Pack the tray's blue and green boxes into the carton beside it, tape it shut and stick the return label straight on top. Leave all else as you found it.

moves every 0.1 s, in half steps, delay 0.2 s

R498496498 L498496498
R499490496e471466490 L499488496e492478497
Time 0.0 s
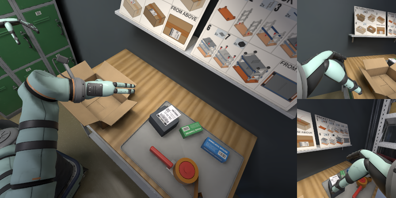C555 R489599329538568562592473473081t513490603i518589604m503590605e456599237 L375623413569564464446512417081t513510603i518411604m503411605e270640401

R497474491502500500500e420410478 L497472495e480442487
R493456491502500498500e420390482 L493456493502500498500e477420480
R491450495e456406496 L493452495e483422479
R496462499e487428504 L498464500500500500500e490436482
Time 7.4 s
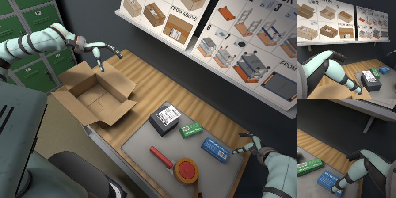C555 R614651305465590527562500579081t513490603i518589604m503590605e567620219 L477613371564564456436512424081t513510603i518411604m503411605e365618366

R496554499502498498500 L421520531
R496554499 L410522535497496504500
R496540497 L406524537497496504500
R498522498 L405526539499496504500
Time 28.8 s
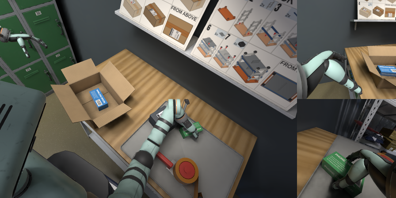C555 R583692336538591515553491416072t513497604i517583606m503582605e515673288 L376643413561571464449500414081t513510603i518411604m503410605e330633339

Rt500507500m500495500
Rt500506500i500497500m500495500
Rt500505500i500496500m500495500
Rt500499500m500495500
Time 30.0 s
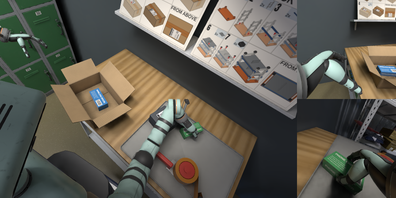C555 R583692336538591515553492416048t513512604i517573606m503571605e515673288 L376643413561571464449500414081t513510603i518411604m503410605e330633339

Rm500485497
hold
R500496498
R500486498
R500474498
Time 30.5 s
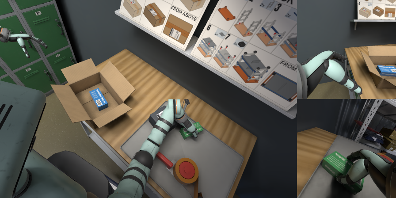C555 R583692336538591515553492416047t513512605i518573606m504571605e515673288 L376643413561571464449500414081t513510603i518411604m503410605e330633339

R500452498500500502500
R500432498e508478517
R498420500500498500500
R494416501500496500500
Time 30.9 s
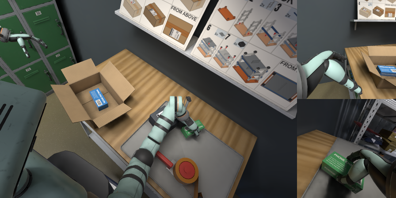C555 R583685337537592515553492416047t512512605i518572606m504571605e515671290 L376643413561571464449500414081t513510603i518411604m503410605e330633339

R480410509500494500500
R467408517500488500500
R454412525500482500500e491470523
R445420530500476500500t504536488e497474518
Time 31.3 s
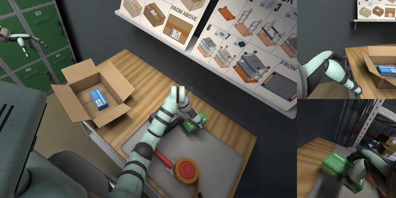C555 R579664339537591517558492419047t512512605i518572606m504571605e513663296 L376643413561571464449500414081t513510603i518411604m503410605e330633339

R441440532500470500500e492486511
R436460535500466500500e491496505
R436476535500464500500e492502501
R438482535500464500500e494504499
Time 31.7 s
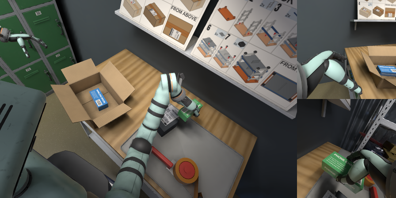C555 R565651347532591525574492433047t513512605i518572606m504571605e511660299 L376643413561571464449500414081t513510603i518411604m503410605e330633339

R438486535500464502500e496502499
R438486535500464502500
R438486535500462502500e500498502
R436486535502462502500e504496501
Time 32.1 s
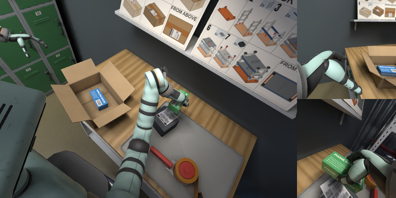C555 R553648355526591531588491453047t513512605i518572606m504571605e510661299 L376643413561571464449500414081t513510603i518411604m503410605e330633339

R438484533502464500500e501494504
R438484533500464500500e499492506
R436486535500462502500e499490506
R434486535502462502500e501488506
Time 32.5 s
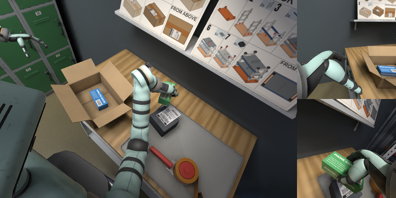C555 R539645363516591537597491479047t513512605i518572606m504571605e509661299 L376643413561571464449500414081t513510603i518411604m503410605e330633339

R431488532502464502500e501488506
R425490529500464502500e501488508
R415492526500462502500e499488508
R408494521502462502500e497488508
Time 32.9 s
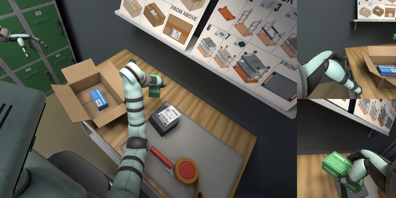C555 R521643372504592540599491510047t513512605i518572606m504571605e509658301 L376643413561571464449500414081t513510603i518411604m503410605e330633339

R402496518502464502500e499484508
R399498511502468502500e499482508
R398502507500470502500e499482510
R398504505500470502500e498478512
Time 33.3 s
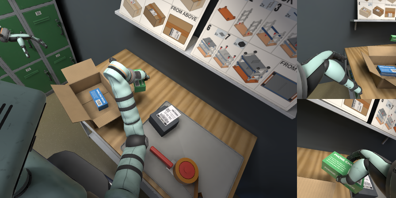C555 R499642377493591540593491536047t513512605i518572606m504571605e507655303 L376643413561571464449500414081t513510603i518411604m503410605e330633339

R397506501500472502500e500474512
R397506497500474502500t505536488e494470513
R397506497500474502500e494466515
R399506497500474502500e495456518
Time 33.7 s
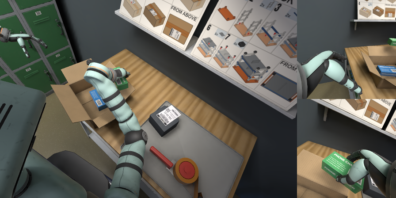C555 R476644378485592538583491554047t513512605i518572606m504571605e506650305 L376643413561571464449500414081t513510603i518411604m503410605e330633339

R409506499500476502500e494458515
R424504497500480502500e490460515
R448502496499486504500e494468511
R470498498499492504500e497478506
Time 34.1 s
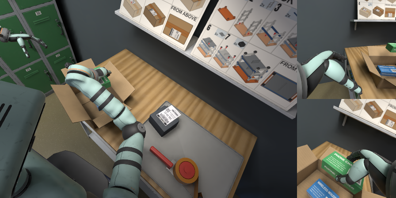C555 R458646378480592535574491567047t515512605i518572606m504571605e504643308 L376643413561571464449500414081t513510603i518411604m503410605e330633339

R488496498502496502500e497488504
R497496495
hold
hold
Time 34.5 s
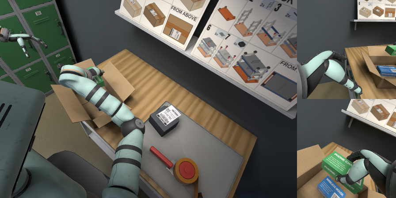C555 R451647378477591534570492571047t515512605i518572606m504571605e503639310 L376643413561571464449500414081t513510603i518411604m503410605e330633339

hold
Rt502536488i499476496e518464505
Re531428509
Re531414507
R503496496e524412504
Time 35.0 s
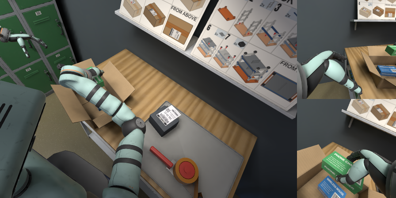C555 R451647378477591534570492571047t515512605i518572606m504571605e505636310 L376643413561571464449500414081t513510603i518411604m503410605e330633339

Re514422500
hold
hold
hold
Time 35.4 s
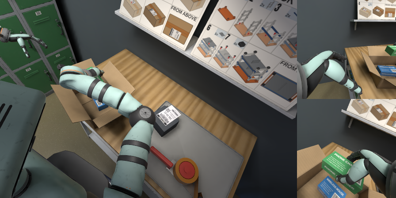C555 R451647378477591534570491571047t514512605i518572606m503571605e511618311 L376643413561571464449500414081t513510603i518411604m503410605e330633339

R503504496
R503516496500502500500
R501534496500504500500t501536488
R498550498500506500500
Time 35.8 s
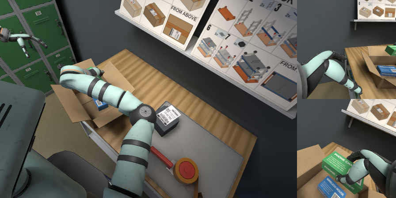C555 R451647378477591534570492571047t514512605i518572606m503571605e511617311 L376643413561571464449500414081t513510603i518411604m503410605e330633339

R498564498500506500500e488532502
R501576496500504500500e490536501
R501576496500502500500
R501572494
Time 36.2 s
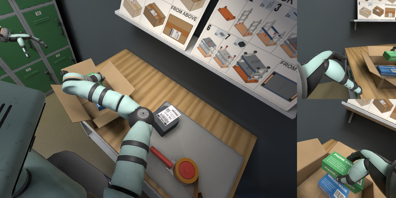C555 R451659378478591534573492568047t513512605i518572606m503571605e509623311 L376643413561571464449500414081t513510603i518411604m503410605e330633339

R501562494
R501548496
R501532496
R501518496
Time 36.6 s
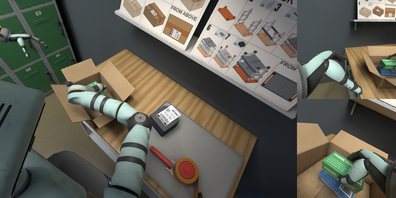C555 R451675378478591534573492567047t512512605i518572606m503571605e509632310 L376643413561571464449500414081t513510603i518411604m503410605e330633339

R501506496
hold
hold
R500500498t502528493i499481498m501488498
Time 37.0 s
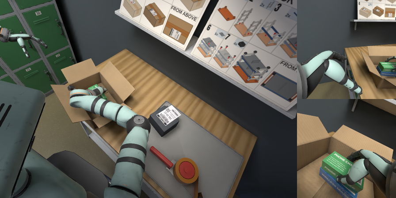C555 R451681378478591535573492567047t513512605i518572606m503571605e508635310 L376643413561571464449500414081t513510603i518411604m503410605e330633339

Rt500510499i500494500m500496500
Rt500499500i500501500m500501500
Rt500499500i500501500m500501500
R500498498t500499500i500501500m500501500
Rt500499500i500502500m500502500
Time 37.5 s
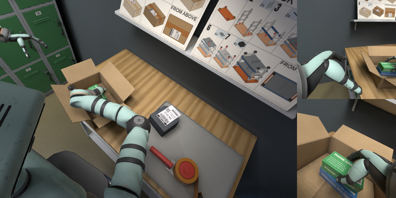C555 R451681378478591534573492567051t513510605i518574606m504573606e508635310 L376643413561571464449500414081t513510603i518411604m503410605e330633339

Rt500494500i500505500m500505500
Rt500486499i500509500m500511499
Rt500489500i500509500m500508500
Rt500495500i500504500m500503500
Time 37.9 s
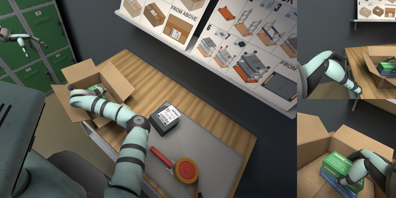C555 R451681378478591534573492567062t513504605i518580606m504578606e508635310 L376643413561571464449500414081t513510603i518411604m503410605e330633339

Ri500498500m500498500
Rt500502500i500496500m500497500
Ri500496500
hold
Rm500499500
hold
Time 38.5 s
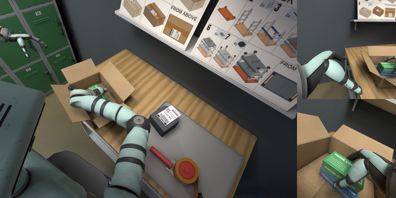C555 R451681378478591534573492567068t513499605i518580606m504580606e508635310 L376643413561571464449500414081t513510603i518411604m503410605e330633339

R501486496
R501474496
R503454496
R503436494502500500500e507464505
R506420489505496505500
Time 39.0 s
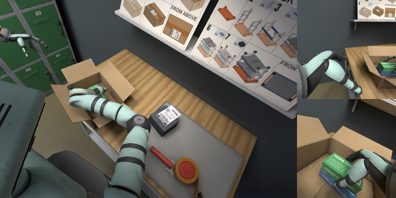C555 R451678378478591534573492567067t513500605i518580606m504579606e509633310 L376643413561571464449500414081t513510603i518411604m503410605e330633339

R513408484509492509500
R522408473512490512500
R532416462516486516500
R542438450517484519500
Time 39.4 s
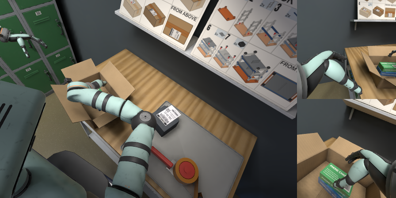C555 R453660376473588538571492570067t513500604i518580606m504579606e517624309 L376643413561571464449500414081t513510603i518411604m503410605e330633339

R549462441519482519500
R549482441517484519500e589524442
R542492448514486516500
R528494462510490512500
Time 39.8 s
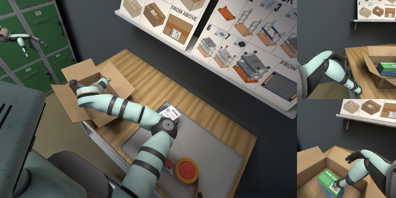C555 R460648367458579545564491576067t513500604i518580606m504579606e532625302 L376643413561571464449500414081t513510603i518411604m503410605e330633339

R516496476507494507500
R508498489
hold
hold
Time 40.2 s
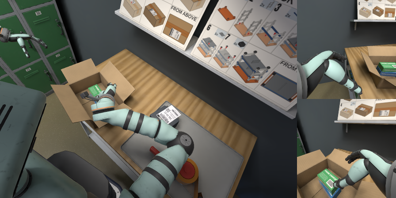C555 R467647359448571548559490580067t513500604i518580606m504579606e544629292 L376643413561571464449500414081t513510603i518411604m503410605e330633339

hold
B500500499
B497500489
B491500472
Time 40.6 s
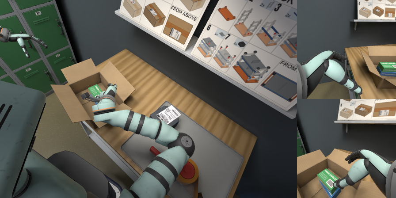C555 R467647358448571548559490580067t513500604i518580606m504579606e545630292 L376643413561571464449500414081t513510603i518411604m503410605e330633339

B487501456
L499492490500500500500 B485501450
B486500454
B490500466
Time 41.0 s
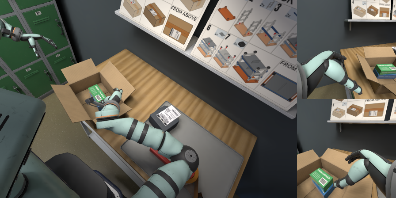C555 R475647351453571552566490574067t513500604i518580606m504579606e546630280 L390643414557571458440500420081t513510603i518411604m503410605e335633344

B495500484
hold
hold
hold
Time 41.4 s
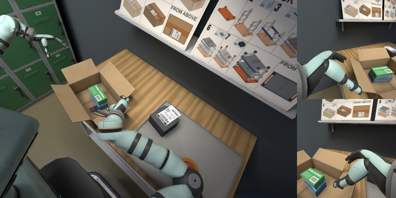C555 R482647344457571556572490568067t513500604i518580606m504579606e546630265 L402643414553571453434500425081t513510603i518411604m503410605e344633350

hold
hold
hold
hold
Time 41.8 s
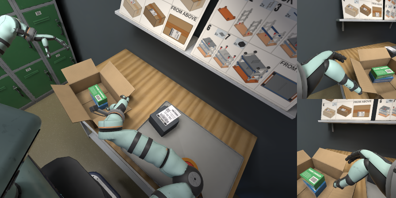C555 R482647344457571556572490568067t513500604i518580606m504579606e546630265 L402643414553571453434500425081t513510603i518411604m503410605e343633350

hold
R506500489500500502500t500494500i500506500m500506500 L501506496
R516504476499500504500t500490499i500509499m500510500 L503516494500502500500
R530512460497500508500i500508498 L507534495498504498500
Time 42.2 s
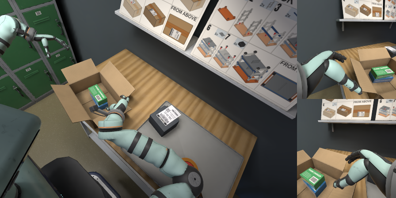C555 R482647344456571556572490568070t513498605i518581606m504580606e547630264 L401644414553571453434500425081t513510603i518411604m503410605e343634350

R540522447496500512500 L509554497497504495500
R536546445496502512500 L510574498497506495500
R524570449498502512500 L513586494497508495500
R501588468501504508500 L522586487495510495500
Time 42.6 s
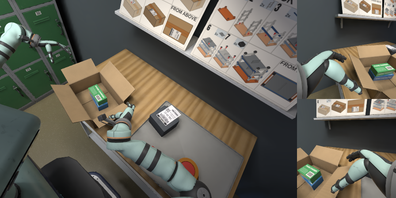C555 R489654334452569555573497568081t513490603i518589604m503589606e553635251 L403656414553568450431500427081t513510603i518411604m503410605e346641350

R477594489503506505500e463622476 L531584480495510495500
R454586511505506505500e428648495 L543576472495512495500
R436572525505508505500e410634509 L552564461496514497500
R431558532505508505500e402608518 L555552458496510497500
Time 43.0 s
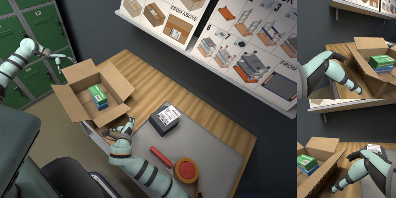C555 R485673331450565557575500566081t513490603i518589604m503589606e546660245 L410675410552563443426500433081t513510603i518411604m503410605e351653350

R432546534505506505500e414574524 L549542459498508498500
R445536532504504503500e439540527 L538530463
R461524529e459514528 L529518468
R475510521e476504523 L522508477
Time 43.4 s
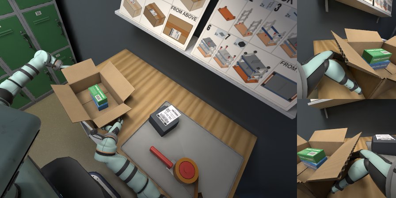C555 R471685339451562561578501562081t513490603i518589604m503589606e528677250 L420685402549562438421500438081t513510603i518411604m503410605e354660347

R486502512e487498516 L513500484
R495498505 L504498488
R502496502500498500500 L501498490498498500500
R508498503500494500500 L501498490498496500500i502502501
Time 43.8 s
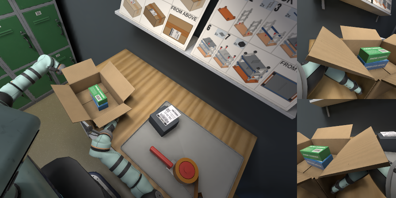C555 R468687342451562562579500562081t513490603i516590604m503589606e525678253 L423686398549562439422500438081t513510603i516409603m503410605e353662345

R512498504500492500500i502498501 L500498486500494500500
R514496502500490500500i503498501 L499496482500494500500i502503501
R514496502500488500500 L499496482500492500500i503504502
R516496502500486500500i503497501 L499498480500490500500
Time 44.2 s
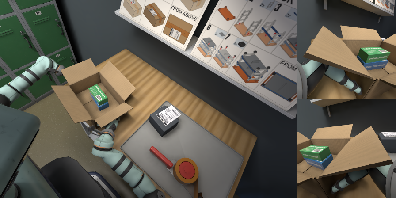C555 R470687343449562560576500565081t513489603i516590604m503589606e528675252 L423687397552562441425500434081t512510603i516409603m503410605e350663342

R518496505500486500500 L499498478500490500500i503505502
R516496504500486500500i504497501 L499498478500492500500t501500500i503505502
R514496504500488502500i504497501 L501496480500492500500
R514496504502488500500 L501496480500494500500t502500500i503506502
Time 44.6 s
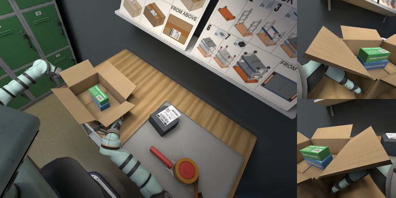C555 R474687344444562555570500571081t513490603i516590603m503589606e534670251 L422687394557562446431500427081t512511603i517409603m503410605e346664337

R510496503502490500500i504496501e522474503 L501496482500496498500t502500500
R506496501500492500500i504495501e515478506 L502496486500498498500i504506502
Ri504494502 L501498490500500500500
Ri504493502 L503498492
